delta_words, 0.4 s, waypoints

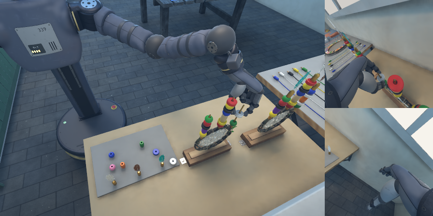R -514 327 170, 0 100 0, 41 0 -91, 96, tips 15 -12 123, 21 106 124, 4 106 125, -13 107 122, -28 104 102. L 246 401 319, -5 94 -33, -99 0 15, 12, tips 15 -27 124, 15 -64 126, 7 -44 67, -10 -41 59, -22 -40 54. Base. Camera 1362, 1 77 64, 100 -2 0

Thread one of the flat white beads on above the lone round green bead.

R right 0t500500500 L down 34 tipaway 0 open 3t500503500i500497500m500500499r500500499l501500500 B500500500
